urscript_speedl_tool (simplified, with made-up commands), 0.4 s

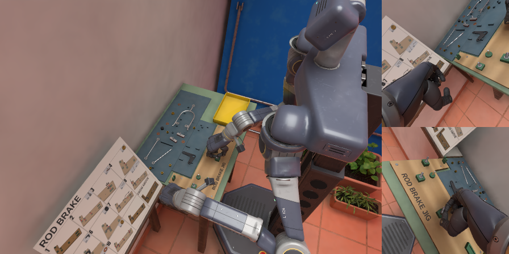R 113 986 658, 11 99 2, -99 11 -9, 0, tips 18 38 105, 19 52 108, 7 43 68, -10 42 61, -22 41 55. L -61 940 425, 0 100 0, 66 0 -75, 8, tips 18 -30 106, 18 -64 108, 6 -43 74, -10 -40 66, -22 -39 60. Base. Camera 1005, 0 76 65, 100 0 0

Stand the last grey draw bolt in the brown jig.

right: speedl(in_tool([0.001, 0.004, 0.004, -0.20, 0.02, 0.00]), a=5)
right: rq_move(255)
right: set_thumb([-0.001, 0.002, 0.001])
right: set_index([0.000, -0.003, -0.001])
right: set_middle([0.000, 0.000, 0.000])
right: set_ring([0.000, 0.000, 0.000])
right: set_little([0.000, 0.000, 0.000])
left: speedl(in_tool([0.000, 0.000, 0.000, 0.00, 0.00, 0.00]), a=5)
left: rq_move(232)
left: set_thumb([0.000, 0.000, 0.000])
left: set_index([0.000, 0.000, 0.000])
left: set_middle([0.000, 0.000, 0.000])
left: set_ring([0.000, 0.000, 0.000])
left: set_little([0.000, 0.000, 0.000])
set_base([0.000, 0.000, 0.000])
